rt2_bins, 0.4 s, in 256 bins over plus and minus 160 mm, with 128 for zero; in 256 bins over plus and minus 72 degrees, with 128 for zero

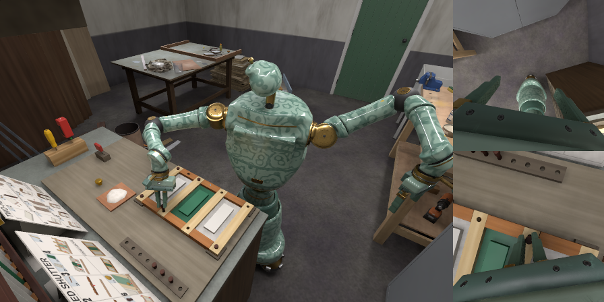R 496 -326 87, 33 10 -94, 26 -96 -1, 14. L 283 538 218, 0 0 -100, 70 -71 0, 110. Base. Camera 978 119 827, -75 -26 -61, -34 94 1

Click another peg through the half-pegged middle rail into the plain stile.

0 129 128 121 127 128 129 240 128 128 128 128 128 128 0 128 128 128
